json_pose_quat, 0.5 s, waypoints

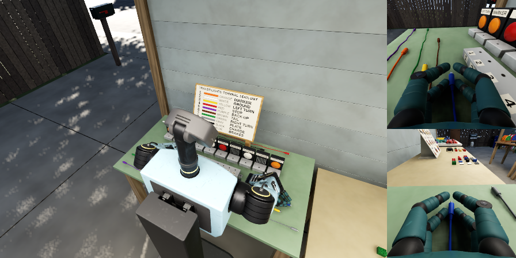R 440 -357 29, -2 -95 -31, -100 2 0, 4, tips 19 -10 131, 19 10 131, -19 11 132, -19 -14 133. L 424 291 28, 17 94 -31, 98 -18 0, 4, tips 19 10 131, 19 -10 131, -19 -11 132, -19 13 133. Base. Camera -294 -269 1154, 62 42 -66, 49 -87 -9
{"right": {"position": [0.440, -0.357, 0.029], "rotation": [0.418, 0.568, -0.578, 0.411], "gripper": 0.004, "thumb": [0.019, -0.010, 0.131], "index": [0.019, 0.010, 0.131], "middle": [-0.019, 0.011, 0.132], "ring": [-0.019, -0.014, 0.133]}, "left": {"position": [0.424, 0.291, 0.028], "rotation": [0.377, -0.622, -0.519, -0.450], "gripper": 0.004, "thumb": [0.019, 0.010, 0.131], "index": [0.019, -0.010, 0.131], "middle": [-0.019, -0.011, 0.132], "ring": [-0.019, 0.013, 0.133]}, "base": [0.000, 0.000, 0.000]}

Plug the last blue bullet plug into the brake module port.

{"right": {"position": [0.438, -0.358, 0.038], "rotation": [0.417, 0.567, -0.579, 0.412], "thumb": [0.019, -0.011, 0.131], "middle": [-0.019, -0.001, 0.127], "ring": [-0.019, -0.003, 0.129]}, "left": {"position": [0.422, 0.291, 0.038], "rotation": [0.375, -0.621, -0.520, -0.451], "thumb": [0.019, 0.011, 0.131], "middle": [-0.019, 0.000, 0.128], "ring": [-0.019, 0.004, 0.129]}}
